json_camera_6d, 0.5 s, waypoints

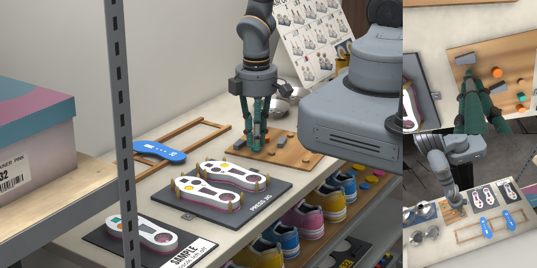R 137 22 1677, 3 91 41, -2 -40 91, 19. Camera 740, -2 -91 -41
{"arm": {"position": [0.137, 0.022, 1.677], "rotation": [-0.999, 0.037, -0.004, -0.018, -0.405, 0.914], "gripper": 0.019}}

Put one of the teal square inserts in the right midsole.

{"arm": {"position": [0.112, -0.005, 1.639], "rotation": [-1.000, 0.031, 0.003, -0.010, -0.406, 0.914], "gripper": 0.015}}
